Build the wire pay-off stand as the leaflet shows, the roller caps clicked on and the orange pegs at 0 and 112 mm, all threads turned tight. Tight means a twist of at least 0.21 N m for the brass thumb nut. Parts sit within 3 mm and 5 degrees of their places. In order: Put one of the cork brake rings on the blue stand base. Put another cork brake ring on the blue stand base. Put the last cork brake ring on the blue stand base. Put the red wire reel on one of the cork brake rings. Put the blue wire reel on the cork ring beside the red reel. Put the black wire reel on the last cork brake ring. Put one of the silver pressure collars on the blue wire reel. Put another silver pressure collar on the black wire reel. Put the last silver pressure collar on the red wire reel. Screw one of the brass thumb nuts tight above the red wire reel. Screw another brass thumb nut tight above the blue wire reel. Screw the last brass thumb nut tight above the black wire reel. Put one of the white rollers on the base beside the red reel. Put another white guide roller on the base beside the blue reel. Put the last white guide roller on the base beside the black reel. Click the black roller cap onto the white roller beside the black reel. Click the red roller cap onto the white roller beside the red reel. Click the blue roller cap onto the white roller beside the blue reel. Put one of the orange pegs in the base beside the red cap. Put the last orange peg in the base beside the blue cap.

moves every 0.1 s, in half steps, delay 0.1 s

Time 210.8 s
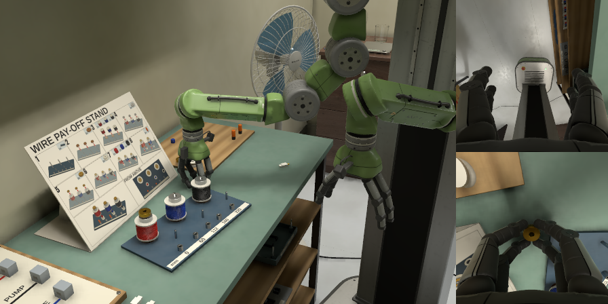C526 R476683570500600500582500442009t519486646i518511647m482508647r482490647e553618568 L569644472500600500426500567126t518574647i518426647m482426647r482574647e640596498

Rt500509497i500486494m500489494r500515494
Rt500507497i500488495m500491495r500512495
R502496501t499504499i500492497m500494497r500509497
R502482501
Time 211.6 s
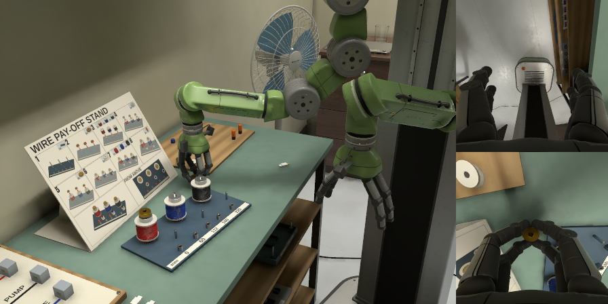C526 R476676569499600500582500442002t519490646i518507646m482506645r482493646e553617568 L569644472500600500426500567126t518574647i518426647m482426647r482574647e640596498

R490428448499494497500t500505498i500489495m500490496r500512495
R483448425499494497500t500506497m500490495r500512494
R479468411501496498500
R480480403500496500500t499504498i500491496m500492496r500510495
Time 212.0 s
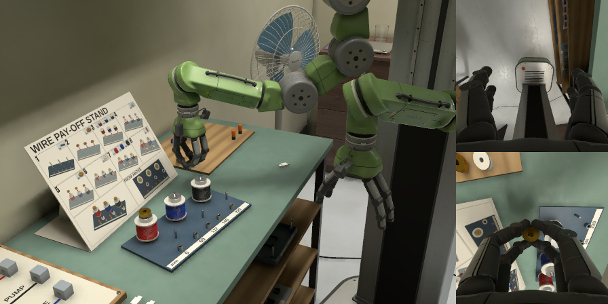C526 R473661559500600500584500445001t519490645i518507646m482506645r482493646e549611566 L569644472500600500426500567126t518574647i518426647m482426647r482574647e640596498

R479480400500494500500t499502499i500492496m500493497r500509496
R480480403498494499500t499503499i500491496m500492497r500510496e463484464
R482482409497496501500t499505498i500490495m500491496r500512495e466488463 Le498500499
R487488426497496501500i500489495m500490495r500512494
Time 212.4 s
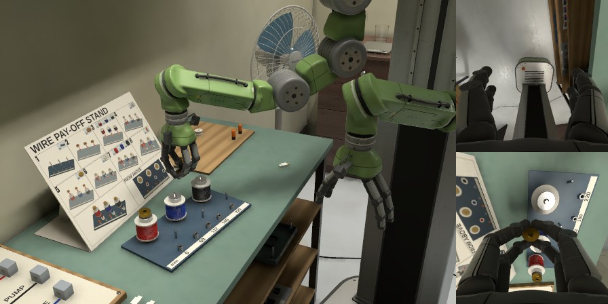C526 R468656535500600500586500449001t519490645i518507646m482506645r482493646e540607556 L569644472500600500426500567126t518574647i518426647m482426647r482574647e640596498

R489496446
R496508469500498500500
R500516487
R501512496t499504498i500491496m500492496r500510495
